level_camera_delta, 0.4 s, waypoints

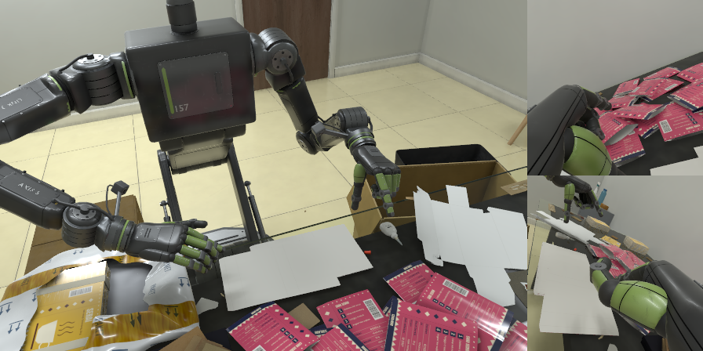R -164 569 518, 48 87 13, 87 -46 -19, 2, tips 63 78 84, 22 102 125, 4 87 125, -13 81 122, -27 83 109. L 201 535 607, -7 82 -57, -40 50 77, 72, tips 15 12 123, 15 -105 124, 6 -44 75, -10 -40 66, -21 -39 59. Camera 660, -3 58 81, 100 5 0

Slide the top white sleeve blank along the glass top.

R515545500485480524499t500500500i500504498m500500500r500501500l500500500 L485545470516508479499t500500500i500500500m500500500r500500500l501500500
